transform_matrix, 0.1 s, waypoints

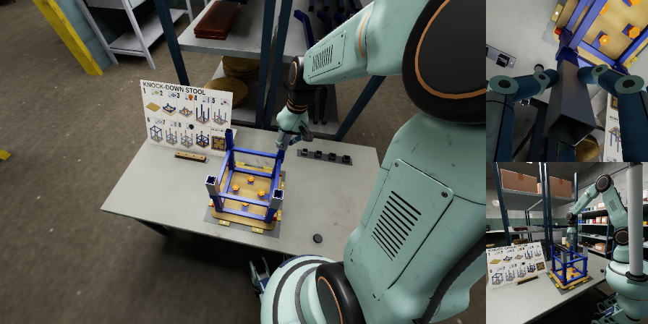R 412 -37 289, 0 2 -100, 41 91 2, 26, tips 0 -18 145, 19 10 146, -20 11 146. Base. Camera 42 195 783, 54 -12 -84, -21 -98 0
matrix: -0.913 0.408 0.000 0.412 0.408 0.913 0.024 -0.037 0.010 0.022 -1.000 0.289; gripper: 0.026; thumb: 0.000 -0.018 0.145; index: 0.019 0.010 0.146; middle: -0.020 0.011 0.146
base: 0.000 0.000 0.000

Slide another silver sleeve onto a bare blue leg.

matrix: -0.909 0.416 -0.001 0.411 0.416 0.909 0.016 -0.037 0.007 0.014 -1.000 0.271; gripper: 0.012; thumb: 0.000 -0.013 0.143; index: 0.004 0.006 0.139; middle: -0.005 0.006 0.139
